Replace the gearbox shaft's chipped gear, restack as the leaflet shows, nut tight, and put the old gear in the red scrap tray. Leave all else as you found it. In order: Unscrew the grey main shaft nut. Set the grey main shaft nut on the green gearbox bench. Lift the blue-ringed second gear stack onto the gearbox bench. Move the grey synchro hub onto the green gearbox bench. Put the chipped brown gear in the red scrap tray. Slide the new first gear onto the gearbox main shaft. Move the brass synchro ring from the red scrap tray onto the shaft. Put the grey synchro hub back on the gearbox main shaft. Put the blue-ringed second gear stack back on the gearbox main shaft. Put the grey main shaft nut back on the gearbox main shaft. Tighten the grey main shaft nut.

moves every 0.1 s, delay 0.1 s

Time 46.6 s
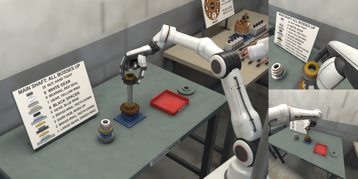C533 R499733645480591463412500547041t521524676i521609678m509564590r486560580l469560572e596672568

R491487485499498500500
R487492478500497500500
R481498470500496500500
R477504465500495500500
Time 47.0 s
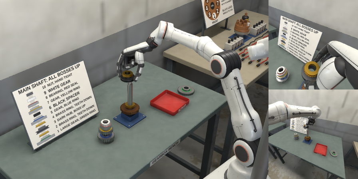C533 R494730638481591462410500544041t521524676i521609678m509564590r486560580l469560572e594670565

R473510461500495500500
R473514459500495501500
R473519458500495501500
R474523460500495500500
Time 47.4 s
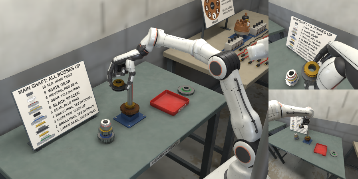C533 R482735621484591461407500537041t521524676i521609678m509564590r486560580l469560572e591669559

R476525463500495500500
R479526468500496501500
R485525476500498501500
R490523483500499501500
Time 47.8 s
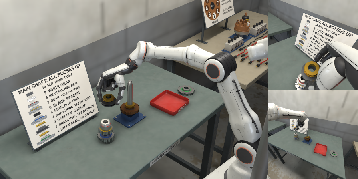C533 R472747605488591460405501531041t521524676i521609678m509564590r486560580l469560572e586670556

R495519490500499501500
R498513496
R501505500
R502500500
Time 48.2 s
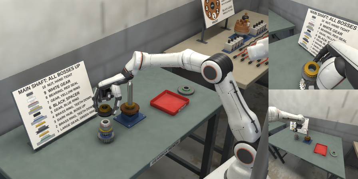C533 R469756601488591460404500529041t521524676i521609678m509564590r486560580l469560572e584671557

hold
hold
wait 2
R502497501
hold
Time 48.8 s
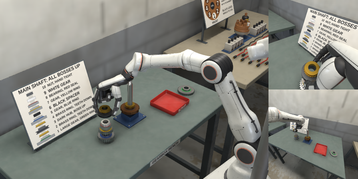C533 R469756601487591460404500530041t521524676i521609678m509564590r486560580l469560572e584671556

hold
hold
R502504500
R502511500
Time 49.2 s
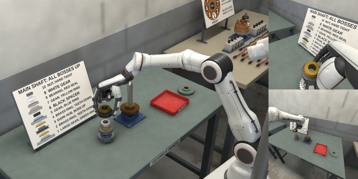C533 R469757602487591460404500529041t521524676i521609678m509564590r486560580l469560572e584671557

R502518500
R502520500
R502516500
R502511500
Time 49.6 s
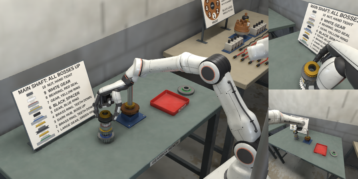C533 R469766602488591460404500529041t521524676i521609678m509564590r486560580l469560572e583673558

R502507500
R501505500
R501501500
hold
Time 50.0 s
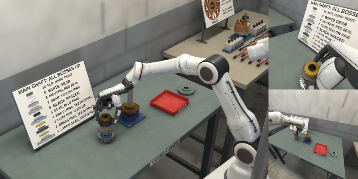C533 R469769602487591460404500529041t521524676i521609678m509564590r486560580l469560572e582673559

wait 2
R501499500t501516498i502483498
R501499500500499500500t500501500i500499500
Rt500499500i500501500
Rt500499500i500502500
Rt500499500i500502500
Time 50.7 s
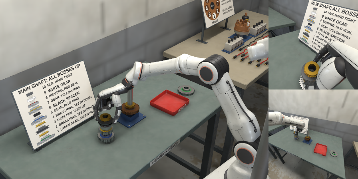C533 R469769602488591460404500529045t521521677i521612678m509564590r486560580l469560572e582674559

Rt500498500i500502500
R502494500t500492500i500508500m500499506r500500504l501498504
R502487500500501500500t500487500i501513500m500499508r500498505l500498504
R502478500t500484500i501516500m499500508r500496506l501497508
R502473501t500484500i501517500m499500508r500498508l500499505
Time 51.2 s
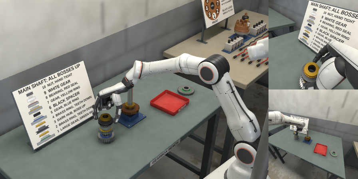C533 R469765602487591460404500530060t521511677i521622678m509563596r486559584l469558576e583672558

R506467507t500486500i500514500m500499507l500500505
R511464513500501500500i500508500m500499506r500501505l500500502
R517462522500503500500r500500503l500500502
R521465529499504500500r500500503l501500502
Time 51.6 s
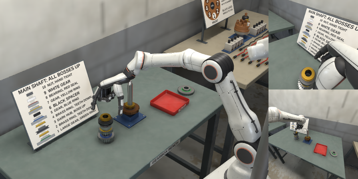C533 R472751606487591460405500531084t521495677i521638678m509562604r486557591l469557582e587669557

R526468536500504500500m500500501l501500502
R528474538500504500500l501499501
R530478541500505501500l500499501
R530484541500505501500l500499501
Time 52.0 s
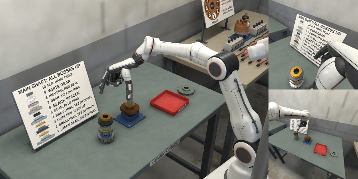C533 R483738622483591461407499538084t521494677i521638678m509562605r486557594l470556584e592669560

R530488541500505500500
R528492539500505500500
R524497532500504500500
R519501525500503500500
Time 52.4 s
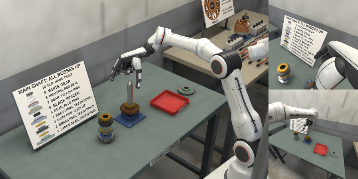C533 R495734639479590463411498545084t521494677i521638678m509562606r486557594l469556584e595671566

R512507516
R506511507500501500500
R502518501
R502525500
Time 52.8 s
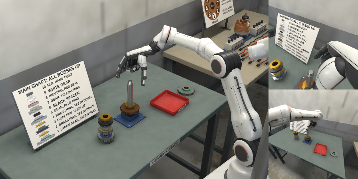C533 R499738645478590463412498547084t521494677i521638678m509562606r486557594l469556584e596673569

R501535500
R501540499
R501544498
R501546499
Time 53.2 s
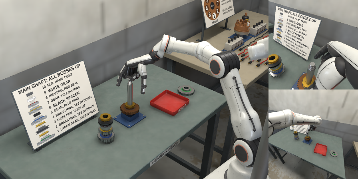C533 R499754645479590463412498547084t521494677i521638678m509562606r486557594l469556584e594675572

R501544499
R501541499501501500500
R501533499
R501525499
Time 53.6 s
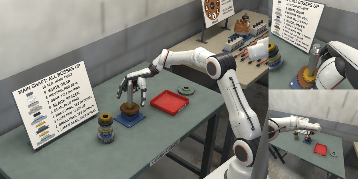C533 R499772645479590463412498547084t521494677i521638678m509562606r486557594l469556584e592679576

R501517499
R501512499
R501507499
hold
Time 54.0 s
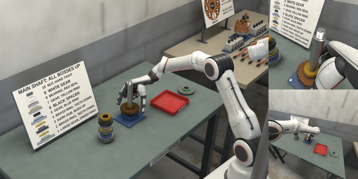C533 R499780645479590463412498547084t521494677i521638678m509562606r486557594l469556584e591681577

hold
hold
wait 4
R500498499t500505500i500494500
Rt500511500i500489500
